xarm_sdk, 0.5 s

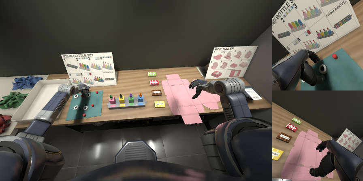R 410 -401 217, 0 0 -100, 97 -26 0, 68, tips 15 5 125, 24 88 125, 6 89 125, -10 41 66, -21 39 60. L 568 390 53, -1 0 -100, -99 -13 1, 53, tips 15 -13 124, 24 -81 126, 6 -81 125, -10 -40 66, -21 -39 60. Base. Camera 105 -5 712, 57 -4 -82, -7 -100 0
right.set_servo_cartesian([410.1, -401.0, 217.4, 179.9, 0.1, 75.1])
right.set_gripper_position(603)
right.move_thumb(14.7, 5.3, 124.6)
right.move_index(23.7, 88.1, 125.0)
right.move_middle(6.2, 88.7, 125.1)
right.move_ring(-10.4, 40.6, 65.8)
right.move_little(-21.2, 38.7, 60.0)
left.set_servo_cartesian([567.6, 390.2, 52.6, 179.6, 0.0, -82.3])
left.set_gripper_position(467)
left.move_thumb(15.1, -13.0, 124.3)
left.move_index(23.8, -80.6, 125.6)
left.move_middle(6.2, -81.0, 125.3)
left.move_ring(-10.1, -40.1, 66.4)
left.move_little(-21.3, -39.1, 59.9)
base.move(0.0, 0.0, 0.0)

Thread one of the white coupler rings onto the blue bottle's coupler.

right.set_servo_cartesian([409.9, -401.3, 217.1, 179.9, 0.0, 75.1])
right.set_gripper_position(602)
right.move_thumb(14.8, 5.7, 124.5)
right.move_index(23.8, 88.6, 125.0)
right.move_middle(6.3, 88.6, 125.1)
right.move_ring(-10.4, 40.6, 65.9)
right.move_little(-20.9, 38.7, 60.1)
left.set_servo_cartesian([567.8, 390.2, 36.4, 180.0, 0.0, -79.9])
left.set_gripper_position(469)
left.move_thumb(15.3, -12.6, 124.3)
left.move_index(23.8, -80.4, 125.6)
left.move_middle(6.2, -81.2, 125.3)
left.move_little(-21.1, -39.2, 60.0)
base.move(0.0, 0.2, 0.0)
